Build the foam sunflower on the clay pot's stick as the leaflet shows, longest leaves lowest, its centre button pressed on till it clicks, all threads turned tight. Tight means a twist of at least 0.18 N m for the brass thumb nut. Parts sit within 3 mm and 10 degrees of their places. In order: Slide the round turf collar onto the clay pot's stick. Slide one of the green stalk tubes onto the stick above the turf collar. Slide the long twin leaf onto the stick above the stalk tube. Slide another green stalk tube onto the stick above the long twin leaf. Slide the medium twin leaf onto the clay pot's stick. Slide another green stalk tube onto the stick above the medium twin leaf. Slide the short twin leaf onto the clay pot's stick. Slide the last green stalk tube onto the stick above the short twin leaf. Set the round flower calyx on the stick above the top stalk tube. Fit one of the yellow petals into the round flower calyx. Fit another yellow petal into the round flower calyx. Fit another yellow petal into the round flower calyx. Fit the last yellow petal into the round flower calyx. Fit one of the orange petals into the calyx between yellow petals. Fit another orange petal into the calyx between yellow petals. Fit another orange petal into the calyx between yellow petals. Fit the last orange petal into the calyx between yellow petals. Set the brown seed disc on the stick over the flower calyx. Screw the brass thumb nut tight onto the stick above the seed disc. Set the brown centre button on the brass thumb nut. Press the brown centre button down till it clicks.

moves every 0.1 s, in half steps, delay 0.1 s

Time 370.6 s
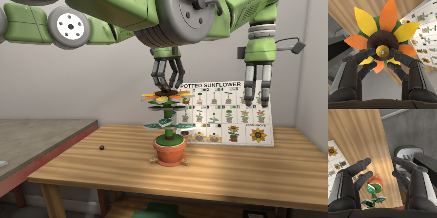C515 R557530378500600500452500412049t518467647i518532647m482532646r482468647e501483327 L500524426500600500578500563028t519522647i518479646m482480646r482519646e437478384

Li500499500m500505500r500496500
Lm500505500r500495500
Lm500505500
Lm500505500r500495500
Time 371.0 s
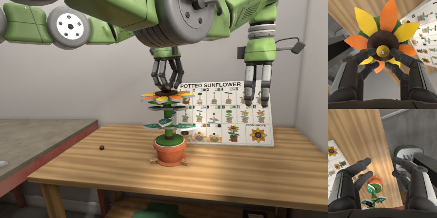C515 R557529378500600500452500412049t518467647i518532647m482532646r482468647e501483327 L500524426500600500578500563029t518523647i518478647m482486647r482514647e437478384

Lm500505500r500495500
Lm500505500r500495500
Lm500505500r500495500
Lm500505500r500495500
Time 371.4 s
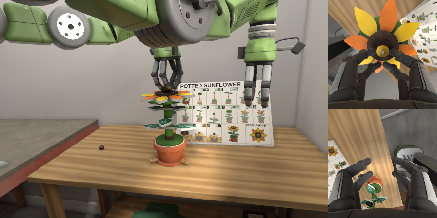C515 R557530378500600500452500412049t518467647i518532647m482532646r482468647e501483327 L500524426500600500578500563029t518523647i518478647m482492647r482508647e437478384

Lt500486495i500520493m500518491r500482491
Lt500498500i500502500m500503500r500497500
Lt500497499i500505499m500507497r500493497
Lt500483493i500524489m500526485r500475485
Lt500470485i500541476m500541469r500459469
Lt500465481i500546469m500545461r500455461
L497498499502504499500t500466481
L495498499502512499500
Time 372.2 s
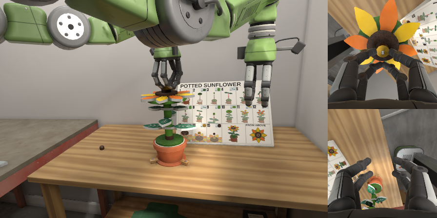C515 R557530378500600500452500412049t518467647i518532647m482532646r482468647e501483327 L500524426500600499578500563022t518520646i518482645m482495646r482504646e437478384

L494498497500520500500
L494498497500524500500
L492498498501524502500
L490498499501524502500
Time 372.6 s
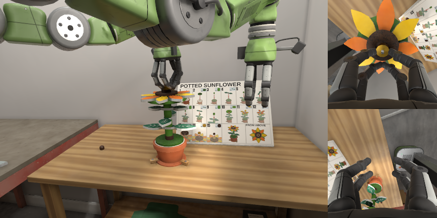C515 R557530377500600500452500412049t518467647i518532647m482532646r482468647e501483327 L500524425501600500584500554021t519519645i518481645m482496646r482504646e436478384

L489496502500522500500
L490496503500522500500
L491498505502518499500
Lt500469483
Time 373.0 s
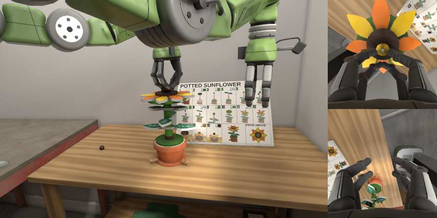C515 R557530377500600500452500412049t518467647i518532647m482532646r482468647e501483327 L500524424500600499592500540019t518518645i518482645m482496646r482504646e436479384

L492496507
L492496507501502502500
hold
hold
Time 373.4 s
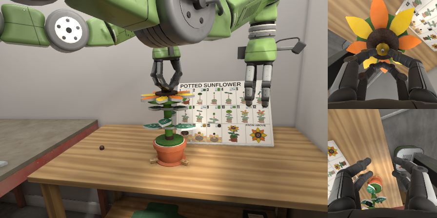C515 R557530377500600500452500412049t518467647i518532647m482532646r482468647e501483327 L499524424500600500593500537019t518518645i518482645m482496646r482504646e436480384

L491496508502508499500
L489498509502514499500
L490498511500518500500
L488498512501518502500
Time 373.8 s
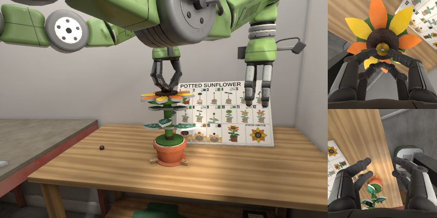C515 R557529377500600500452500412049t518467647i518532647m482532646r482468647e501483327 L499524424501600500595499532019t518518645i518482645m482496646r482504646e435480383

L488498512503520501500
L489498513503520501500
L489496513500520500500
L490496515500518500500
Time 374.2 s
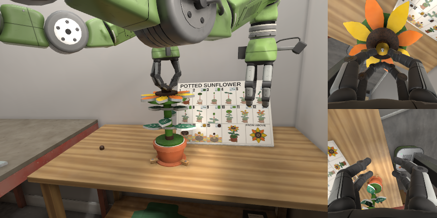C515 R557529377500600500452500412049t518467647i518532647m482532646r482468647e501483327 L499524423500600500598500521019t519518645i518482645m482496646r482504646e435481383

L490498515503512501500
hold
L492498514503504501500
hold
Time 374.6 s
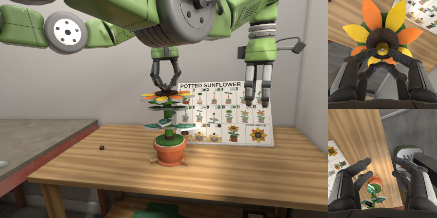C515 R557529377500600500452500412049t518467647i518532647m482532646r482468647e501483327 L498524423500600500599500514020t519518645i518482645m482496646r482504646e435481383

Lt500475488i500536480m500536474r500464474
Lt500491497i500514495m500514493r500486493
Lt500501500i500500501m500499500r500501500
L494498513i500499500
Lt500500499i500499500m500499500r500501500
